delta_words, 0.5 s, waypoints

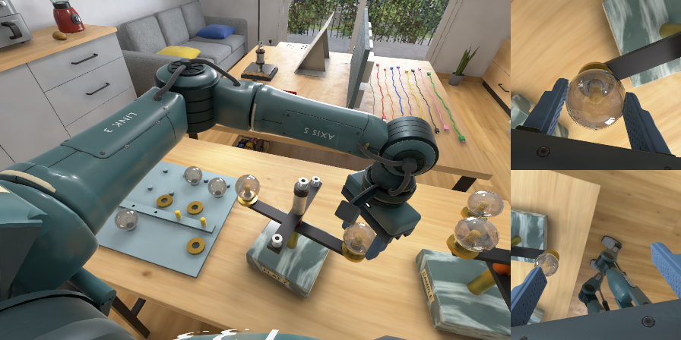R 530 210 -24, 0 100 -1, 18 -1 -98, 110. L 192 400 257, 0 100 0, -36 0 93, 57. Base. Head 28 42. Camera 582, 0 67 74, 100 0 0

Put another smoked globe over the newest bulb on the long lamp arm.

R right 0 L ccw 7 open 15 B500500500
